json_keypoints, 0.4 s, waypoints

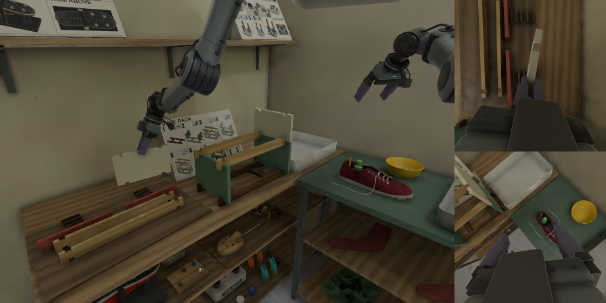R 329 -135 405, 49 28 -83, 50 -87 0, 94. L 65 691 209, -37 30 -88, 63 78 0, 14. Base. Camera -697 54 565, 88 31 -37, 33 -94 -3
{"right": {"points": [270.3, -168.4, 504.7, 300.3, -85.6, 405.2, 357.2, -184.4, 405.5]}, "left": {"points": [110.3, 654.6, 314.2, 75.9, 704.0, 209.0, 54.7, 677.9, 209.0]}, "base": [0.0, 0.0, 0.000]}

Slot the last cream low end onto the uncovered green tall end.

{"right": {"points": [270.4, -168.3, 504.8, 300.4, -85.5, 405.3, 357.3, -184.3, 405.6]}, "left": {"points": [97.0, 575.6, 400.4, 80.4, 632.2, 295.4, 62.3, 623.6, 295.5]}, "base": [0.2, 0.0, 0.000]}
